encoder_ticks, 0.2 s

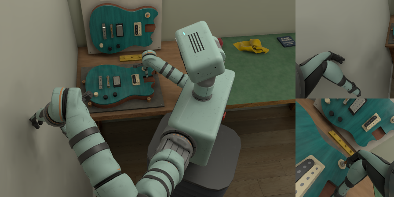R joints 4 21 10 106 26 -112 90, 393 -453 54, 0 -1 -100, 46 -89 0, 44, tips 7 -22 97, 18 35 54, 4 34 54. L joints 17 123 21 108 144 -94 61, 347 344 544, 0 0 -100, -100 0 0, 81, tips 13 10 103, 18 -89 104, 4 -90 105. Torso joints 396. Base. Camera -67 665 1223, 24 -60 -76, -92 -39 2
2096,2287,2159,3255,2344,778,3076,44,7,-22,97,18,35,54,4,34,54,2239,3448,2290,3280,3691,979,2736,81,13,10,103,18,-89,104,4,-90,105,396,0,0,2048

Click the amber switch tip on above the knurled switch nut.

2097,2287,2160,3253,2344,780,3076,44,6,-23,98,17,37,54,4,34,53,2238,3449,2291,3280,3691,980,2736,81,13,10,103,18,-89,104,3,-90,105,396,0,0,2048
